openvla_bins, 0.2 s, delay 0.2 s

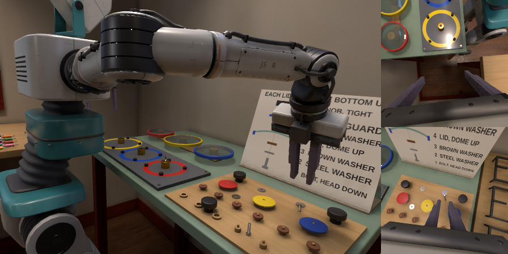R 257 110 553, 18 83 53, 74 24 -63, 24. L -460 -93 1259, 7 100 7, -73 10 -68, 128. Base. Camera 308, 4 -98 -19

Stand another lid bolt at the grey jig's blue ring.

131 133 132 136 108 114 49 128 128 128 128 128 128 255 128 128 128
